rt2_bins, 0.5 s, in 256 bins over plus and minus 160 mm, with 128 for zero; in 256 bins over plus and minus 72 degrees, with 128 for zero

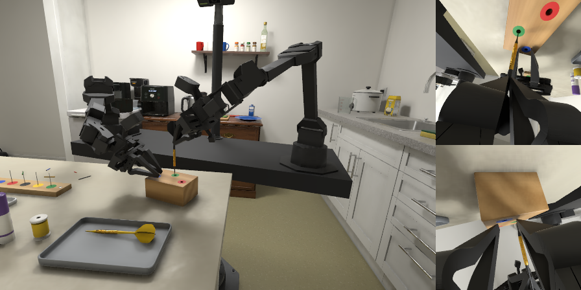R 460 59 69, -23 83 -50, -96 -27 0, 26. L 437 105 156, -8 -76 -65, 99 -11 0, 3. Camera 962 388 303, -92 -29 -26, -31 95 3

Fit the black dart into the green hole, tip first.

0 128 128 128 128 128 128 152 128 131 113 128 127 128 255
